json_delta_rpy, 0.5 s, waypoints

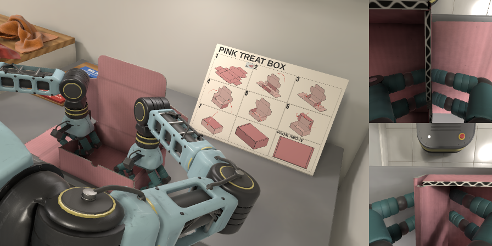R 443 -93 9, -20 -3 -98, -2 100 -3, 33, tips 19 -16 109, 19 32 116, -19 33 116, -19 -20 109. L 479 137 5, 0 0 -100, -1 100 0, 0, tips 18 5 108, 19 -8 108, -19 -8 108, -19 7 108. Base. Camera -106 -411 633, 78 32 -54, 44 -89 11

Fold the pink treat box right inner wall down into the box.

{"right": {"position": {"x": 0.0, "y": -5.8, "z": -3.3}, "rotation": {"roll": -0.5, "pitch": 0.4, "yaw": -0.1}, "grip": 0.27, "thumb": {"thumb_x": 0.0, "thumb_y": 1.6, "thumb_z": 0.2}, "index": {"index_x": 0.0, "index_y": -0.7, "index_z": -0.2}, "middle": {"middle_x": 0.0, "middle_y": -0.5, "middle_z": -0.6}, "ring": {"ring_x": 0.0, "ring_y": 9.1, "ring_z": -0.1}}, "left": {"position": {"x": -1.0, "y": 0.3, "z": -5.6}, "rotation": {"roll": 0.2, "pitch": 0.0, "yaw": 0.0}, "thumb": {"thumb_x": -0.1, "thumb_y": -4.0, "thumb_z": -2.3}, "index": {"index_x": 0.0, "index_y": 6.1, "index_z": -3.4}, "middle": {"middle_x": 0.0, "middle_y": 4.5, "middle_z": -2.8}, "ring": {"ring_x": 0.0, "ring_y": -4.1, "ring_z": -1.7}}, "base": {"forward": 0.0, "left": 0.1, "turn_left": 0.0}}
